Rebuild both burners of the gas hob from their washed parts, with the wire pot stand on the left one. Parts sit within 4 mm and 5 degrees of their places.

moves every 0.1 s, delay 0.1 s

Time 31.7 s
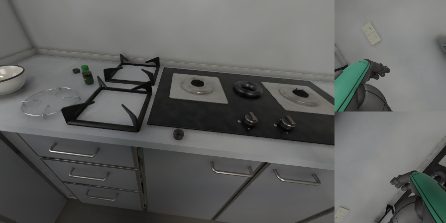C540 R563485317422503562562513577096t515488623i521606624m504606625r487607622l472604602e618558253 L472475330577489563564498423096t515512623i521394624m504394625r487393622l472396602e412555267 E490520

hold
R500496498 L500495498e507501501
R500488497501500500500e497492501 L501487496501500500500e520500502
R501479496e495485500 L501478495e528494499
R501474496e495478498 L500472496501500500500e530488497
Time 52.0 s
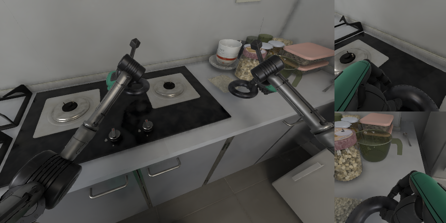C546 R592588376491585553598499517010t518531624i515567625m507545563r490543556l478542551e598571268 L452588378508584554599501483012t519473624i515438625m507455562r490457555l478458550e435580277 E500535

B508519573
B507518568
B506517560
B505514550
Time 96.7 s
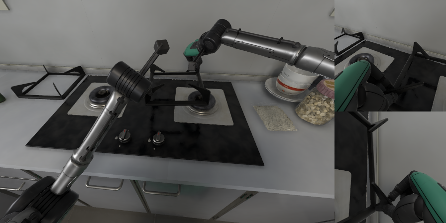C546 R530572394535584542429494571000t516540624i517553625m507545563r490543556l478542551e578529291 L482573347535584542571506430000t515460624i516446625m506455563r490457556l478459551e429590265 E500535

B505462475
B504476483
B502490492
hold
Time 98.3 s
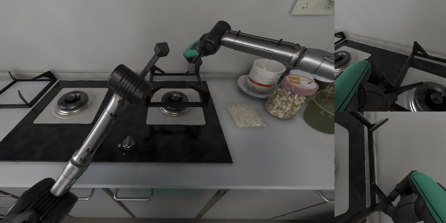C546 R530574393535584542430494571000t515540624i517553625m507545563r490543556l478542551e583530290 L483576346535584542571506430000t515460624i516446625m506455563r490457556l478459551e433590266 E500535

R500532489501500501500 L500532490
R500528493 L500529493
R500524496 L500524496501500500500e491505486
R499518498 L500518498e493502491
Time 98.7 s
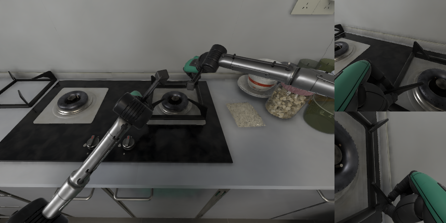C546 R530587390534584543430492571000t515540624i517553625m507545563r490543556l478542551e586536289 L483590343535583543570507429000t515460624i516446625m506455563r490457556l478459551e429596256 E500535

R499511498 L500511499e496502495
R499505498 L499505499
L500501499
L500500499
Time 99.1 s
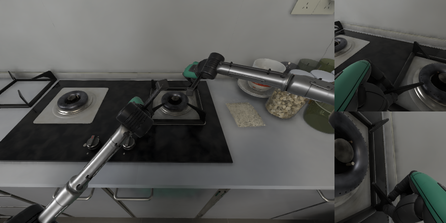C546 R530592390534583543430492571000t515540624i517553625m507545563r490543556l478542551e586539289 L482594343535583543570507429000t515460624i516446625m506455563r490457556l478459551e427596254 E500535

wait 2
R500501500t503522490i504480490 L500501500t502479492i504521490
R500502500t501500500i500499500 L500502500t499500500i500501500
R500501500t500499500i500501500 L500501500t500501500i500499500
Rt500498500i500501500 Lt500501500i500499500
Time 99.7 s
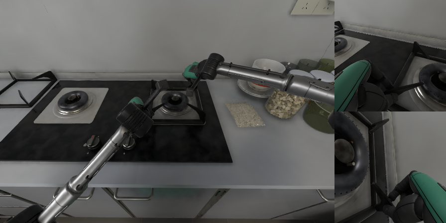C546 R530592390534583543430492571000t515539624i516555626m507545563r490543556l478542551e586539290 L483594343535583543570507429000t515461624i516445626m506455563r490457556l478459551e427597254 E500535

R500500500t500499500i500501500 L500500500t500501499i500499499
R500497500t500498500i500502500 L500497500t500502499i500498499
R500487500t500492500i499509499m500499504r500498504l500499503e501491500 L500488500t500509500i499491500m500501504r500502504l500501501
R500477500t501486500i499514500 L500478500t500514500i499485500r500501503l501502505
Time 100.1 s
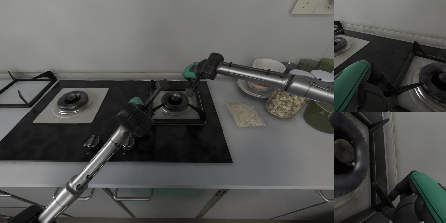C546 R530592390534584543430492571000t514536624i516557626m507545563r490543556l478542551e586539289 L483594343535583543570507429000t515464623i516443625m506455563r490457556l478459551e427596253 E500535

R501467500t501483500i499517500m500498505r500498507l501498506 L500467499t500517501i499483501m500501508r500502507l500501504
R501462500i499512500m500500506r500500504l501499504 L500462499m500500505r500500504l500501503
R500463501m500500506r500500504l500500503 L500464500m500500506r500500504l500500502
R500471500m499501505l500500502 L500472500t500503500r500500502e506490518
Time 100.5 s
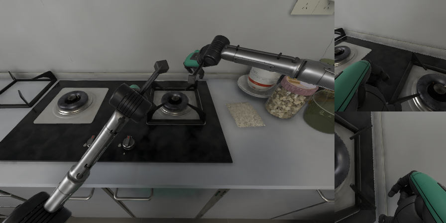C546 R530576390534583543430492571026t515518624i515575625m507543571r490541563l478540557e587532289 L482578343535583543570507429026t515481624i515425626m506456571r490459563l478461556e431593261 E500535

R500484500r500500502l501499502 L500484500r500500502l501500502
Rl501500501 L500494500m500500501r500500502
Rm500500501r500499501l501500501 Ll501500502
Rr500499501l500500501 Lr500501501
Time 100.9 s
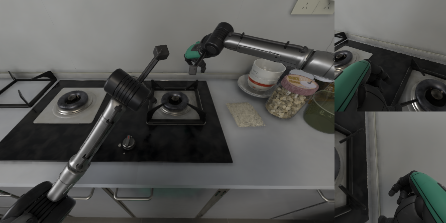C546 R530572390534584543430492571027t515517624i515576625m506544574r490541565l479539559e587530289 L483574343535583543570507429027t515483624i515424626m506456574r490459565l479461558e432591264 E500535

hold
hold
hold
L501500500
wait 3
B500501500
B500505500
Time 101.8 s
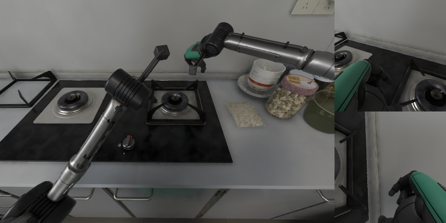C546 R530572390534583543430492571027t515517624i515576625m506543574r490540566l479539559e587530289 L483574343535583543570507429027t515483624i515424626m506456574r490460566l479460559e432591264 E500535

B500512500
B500519500
L497500500500500500500 B500524500
B500530500
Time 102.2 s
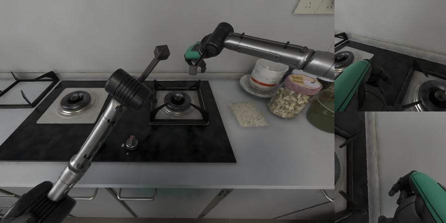C546 R530572390534584543430492571027t515517624i515576625m506543574r490540566l479539559e586530289 L483574343535583543570507429027t515483624i515424626m506456574r490460566l479460559e431591264 E500535

B500536500
L499500499 B499541499
B499546500
B500551500
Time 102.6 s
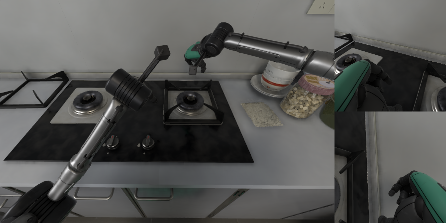C546 R530572390534584543430492571027t515517624i515576625m506543574r490540566l479539559e587530289 L483574343534583543570507429027t515483624i515424626m506456574r490460566l479460559e432591264 E500535

B500556500
B499559499
B499562499
B500565500
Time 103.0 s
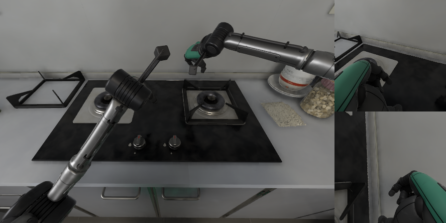C546 R530572390534584543430492571027t515517624i515576625m506543574r490540566l479539559e584530289 L483574343535583543570507429027t515483624i515424626m506456574r490460566l479460559e429591264 E500535

B500567500
B499569500
B499570500
B500570500
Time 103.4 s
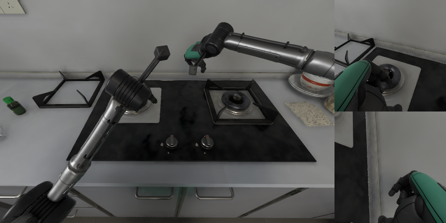C546 R530572390534584543430492571027t515517624i515576625m506543574r490540566l479539559e587530289 L483574343535583543570507429027t515483624i515424626m506456574r490460566l479460559e432591264 E500535

B500570499
B499569499
B499568500
B500566500
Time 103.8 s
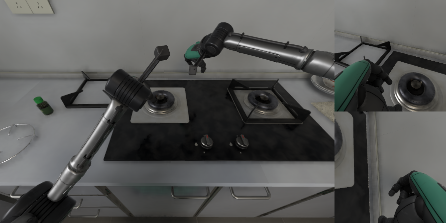C546 R530572390534583543430492571027t515517624i515576625m506543574r490540566l479539559e587530289 L483574343535583543570507429027t515483624i515424626m506456574r490460566l479460559e432591264 E500535

B500564499
B499561500
B499557500
B500553500
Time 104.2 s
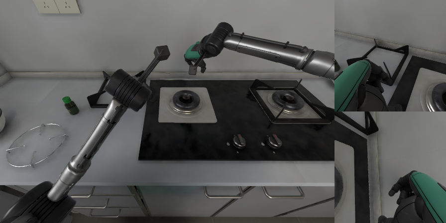C546 R530572390534583543430492571027t515517624i515576625m506543574r490540566l479539559e584530289 L483574343535583543570507429027t515483624i515424626m506456574r490460566l479460559e429591264 E500535

B500549500
B500544500
B500538500
B500533500
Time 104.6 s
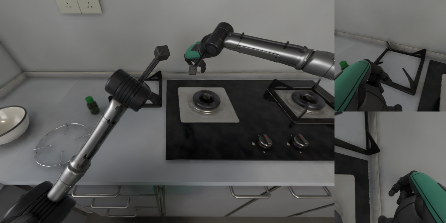C546 R530572390534583543430492571027t515517624i515576625m506543574r490540566l479539559e587530289 L483574343535583543570507429027t515483624i515424626m506456574r490460566l479460559e432591264 E500535

B499527499
B499521499
B500515500
B500509500
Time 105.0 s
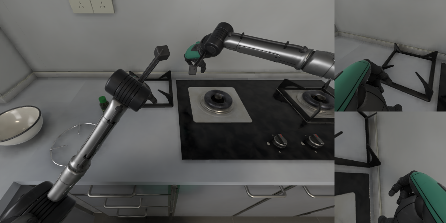C546 R530572390534583543430493571027t515517624i515576625m506543574r490540566l479539559e587530289 L483574343535583543570507429027t515483624i515424626m506456574r490460566l479460559e432591264 E500535

hold
hold
hold
hold
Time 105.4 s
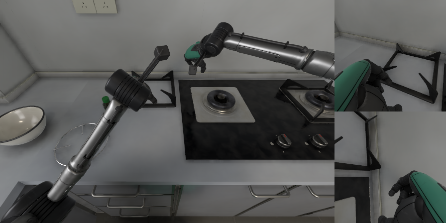C546 R530572390534583543430492571027t515517624i515576625m506543574r490540566l479539559e587530289 L483574343535583543570507429027t515483624i515424626m506456574r490460566l479460559e432591264 E500535

hold
hold
hold
R500500498500503503500t500502500i501499500 L496500506500503504500t500498500i500503500
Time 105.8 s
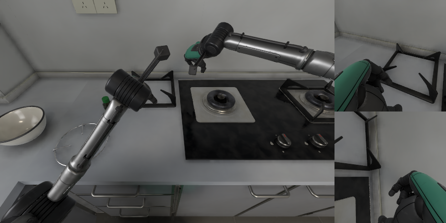C546 R530572390534583543430492571027t515517624i515576625m506543574r490540566l479539559e587530289 L483574343535583543570507429027t515483624i515424626m506456574r490460566l479460559e432591264 E500535

R500501496500507507500t500504500i501497500 L490501514500507508500t500496500i500505499
R500502494500510510500t501517497i502483497m500500498r500500498l500500498 L485502521500510511500t501486498i501514497m500500498r500500498l500500499
R499502493500512512500t500502500i500497500m501500500r500500501l501500500 L483502524500511513500t500498500i500503500m500500501r501500500l500500501
R500502493500513513500t501512498i501489498m500500499r500500499l500500499 L483502525500512514500i500497501m500500501r500500501
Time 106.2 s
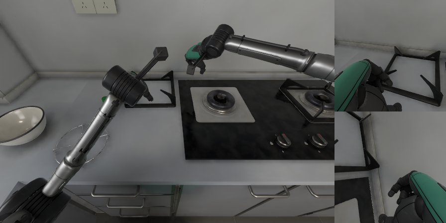C546 R530573388529587540439485578013t516527623i516566624m506543573r490540565l479539559e589532288 L478575350528588539561515422014t515474624i516434624m507456573r490460565l479460559e426588267 E500535

R500503492499513513500t499493501i499507501m500500501r500500501l500500501 L483502525500513514500
R500502492499513513500 L483502525500513514500
R500502492500514512500 L482502526500512515500
R499503492500513512500i499502501 L483503526501512515500
